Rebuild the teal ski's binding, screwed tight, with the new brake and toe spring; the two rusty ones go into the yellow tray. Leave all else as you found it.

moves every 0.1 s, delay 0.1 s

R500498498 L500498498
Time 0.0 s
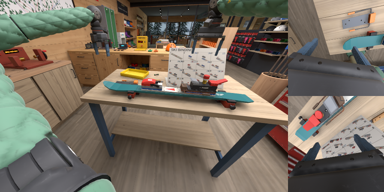C534 R588528398500600500416500554110e634493281 L426536429500600500584500446110e350509332

R500493498
R500485498
R500478498
R500477498
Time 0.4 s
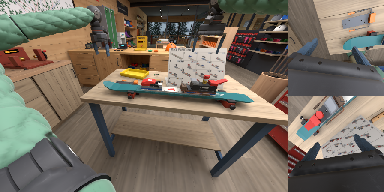C534 R588524398500600500416500554110e632491281 L426536429500600500584500446110e350509332

R501483498
R501493499
R501497499
hold
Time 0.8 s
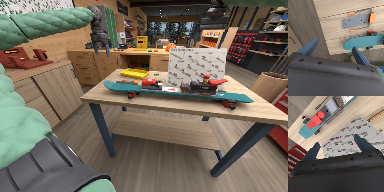C534 R588519398500600500416500554110e631490281 L426536429500600500584500446110e350508332

hold
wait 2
R501498497
R501497496
hold
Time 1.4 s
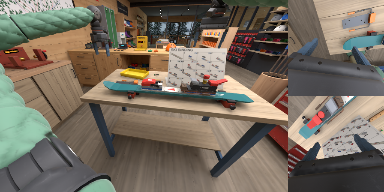C534 R588519398500600500416500554110e631490280 L426536429500600500584500446110e350509332

hold
hold
B501499501
B503496503
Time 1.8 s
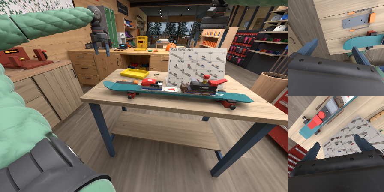C534 R588519398500600500416500554110e631490281 L426536429500600500584500446110e350509332

B508490508
B514484513
B519477518
B523471523
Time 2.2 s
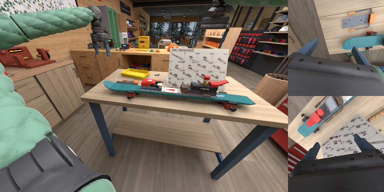C534 R589519398500600500416500554110e633490280 L427536429500600500584500446110e351508332

B527467526
B532463530
B535459533
B537456535
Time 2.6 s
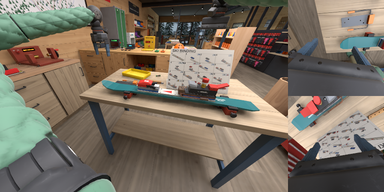C534 R588519398500600500416500554110e632490281 L427536429500600500584500446110e351508332

B539454537
B540453538
B539454537
B538455535
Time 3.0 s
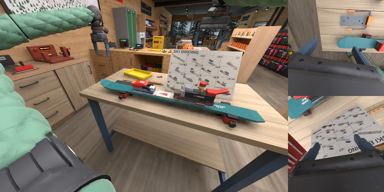C534 R588519398500600500416500554110e631490281 L426535429500600500584500446110e350508332

B537457534
B535459533
B532462531
R501499498 B527468526
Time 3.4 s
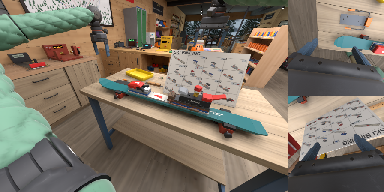C534 R588519398500600500416500554110e631490281 L426536429500600500584500446110e349509331

B523472522
B518478517
B513484513
B509490508
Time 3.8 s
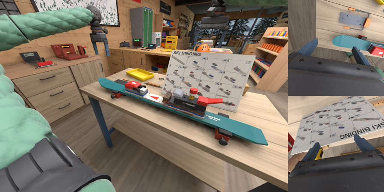C534 R587519398500600500416500554110e630489281 L426535429500600500584500446110e349509331

hold
hold
hold
hold
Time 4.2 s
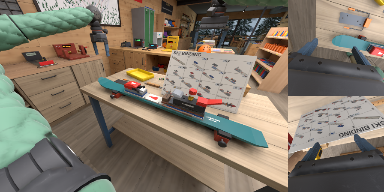C534 R587519398500600500416500554110e631489280 L426536429500600500584500446110e350509331

hold
hold
hold
hold
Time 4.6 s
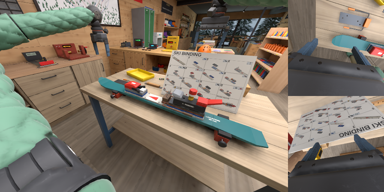C534 R588519398500600500416500554110e631490280 L426536429500600500584500446110e350508332

R490500496500504500462
R478503494500509500500
R462505492500516500500
R451506490500521500500
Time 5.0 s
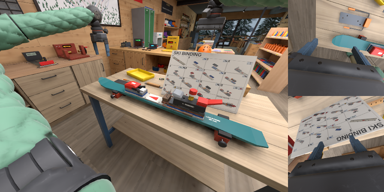C534 R579521396500600500423500564072e629488281 L426536429500600500584500446110e350509332

R444508488500524500500e477490511
R444508488501524500500e475489511
R446507488501523500500e473490512
R446509488500524501500e472492513
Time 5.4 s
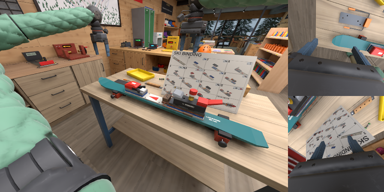C534 R555525392501600500450500587072e621482283 L426536429500600500584500446110e350508332

R444510488500524501500e468491514
R445509489500524500500e467491514
R444510489500524500500e464491514
R445511488500524501500e463492513
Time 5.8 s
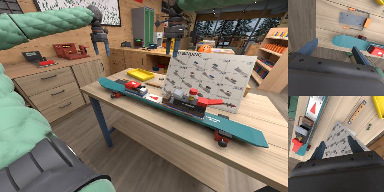C534 R531530387501600500485500599072e608476286 L427536429500600500584500446110e350508332

R446512488501523501500e462493513
R447511489501523500500e461494513
R446514489500523500500e458495514
R446516489500523500500e456496513
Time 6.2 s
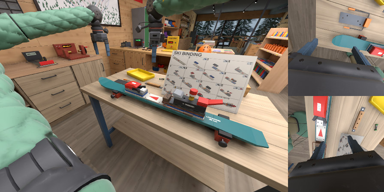C534 R508536383501600500519500598072e593470288 L427535429500600500584500446110e351508332

R447519489500522501500e456498513
R449522489501522501500
R459528491501518500500
R470531493500513500500
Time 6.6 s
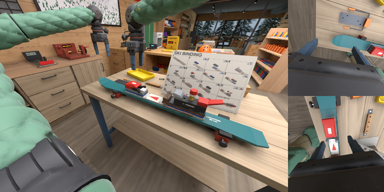C534 R487546379501600500548500588072e577468291 L427536429500600500584500446110e351508332

R484527495500507501500
R495517497
R501507498
R501501498500500500500
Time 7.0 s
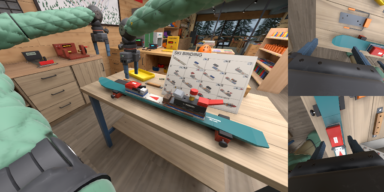C534 R483555378500600500554500584072e574470293 L427536429500600500584500446110e351508332

hold
hold
hold
hold
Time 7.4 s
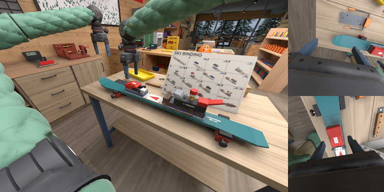C534 R483555378500600500554500584072e574470294 L427536429500600500584500446110e351508332

R502498499
R502498500
hold
hold
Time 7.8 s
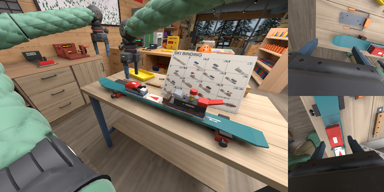C534 R483555379500600500554500584072e574470294 L427536429500600500584500446110e351508332

R500499498
hold
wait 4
R499506497e492506506
R497516496501500500500
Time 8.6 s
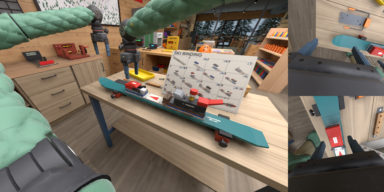C534 R483556378500600500554500584072e574470294 L427535429500600500584500446110e351508332

R496528496
R497533497
R499527498
R501518498
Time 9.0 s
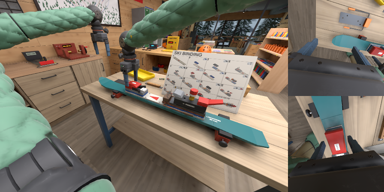C534 R482569378500600500554500584072e573474297 L427535429500600500584500446110e351508332

R501507498
R500500498
hold
hold
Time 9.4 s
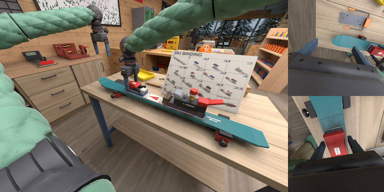C534 R482571378500600500554500584072e573474298 L427535429500600500584500446110e351508332

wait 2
R500499499500500500460
R500498498500500500460
R500498498500500500460
R501498499500500500460
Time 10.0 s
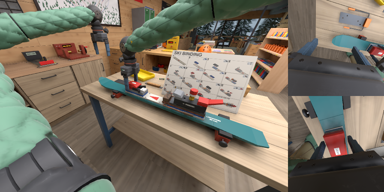C534 R482571378500600500554500584058e573474298 L427535429500600500584500446110e351508332

R501499499500500500490
R501499499500500500490
R500499499500500500490
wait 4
R501496499
R501492499 L502499497500501500460
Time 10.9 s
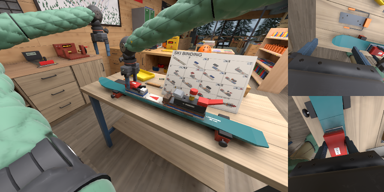C534 R482571378500600500554500584055e573475298 L427535429500600500584500446110e351508332

R501486499e494500501 L508502491500506500460
R502482498 L516506484500513500460
R511477495 L526507473500522500460
R523473492 L537507463500530500461
